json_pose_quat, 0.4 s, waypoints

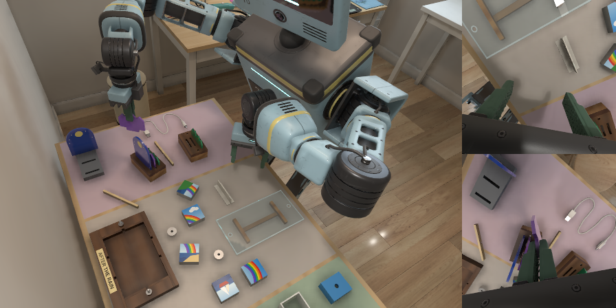R 511 -215 160, 1 0 -100, -76 -65 0, 4. L 305 92 112, 1 1 -100, 66 -75 0, 76. Base. Camera 779 495 813, -47 -48 -74, -77 63 9
{"right": {"position": [0.511, -0.215, 0.160], "rotation": [0.001, -0.907, 0.421, -0.003], "gripper": 0.004}, "left": {"position": [0.305, 0.092, 0.112], "rotation": [0.001, -0.936, -0.351, -0.004], "gripper": 0.076}, "base": [0.000, 0.000, 0.000]}

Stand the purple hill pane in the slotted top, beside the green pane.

{"right": {"position": [0.432, -0.176, 0.163], "rotation": [0.000, -0.795, 0.606, -0.001], "gripper": 0.000}, "left": {"position": [0.305, 0.093, 0.112]}}
